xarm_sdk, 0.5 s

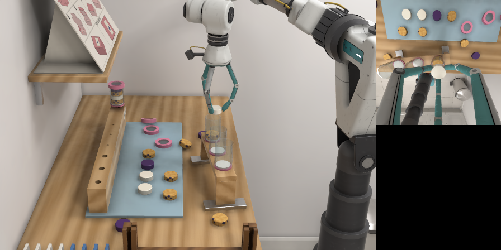R 375 -217 215, 0 -1 -100, -59 -81 1, 37, tips 0 -25 199, 22 13 199, -22 12 199. Base. Camera 684 1235 868, -14 -89 -43, -99 15 1
arm.set_servo_cartesian([374.7, -217.4, 214.8, 179.6, -0.4, -36.1])
arm.set_gripper_position(182)
arm.move_thumb(0.0, -24.7, 199.2)
arm.move_index(22.2, 12.6, 199.4)
arm.move_middle(-21.9, 12.4, 199.4)
base.move(0.0, 0.0, 0.0)

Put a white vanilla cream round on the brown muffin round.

arm.set_servo_cartesian([375.4, -214.1, 207.5, 179.9, 0.0, -36.1])
arm.set_gripper_position(167)
arm.move_thumb(0.0, -23.1, 198.4)
arm.move_index(20.9, 11.8, 199.2)
arm.move_middle(-20.8, 10.9, 198.5)
base.move(0.1, -0.1, 0.0)
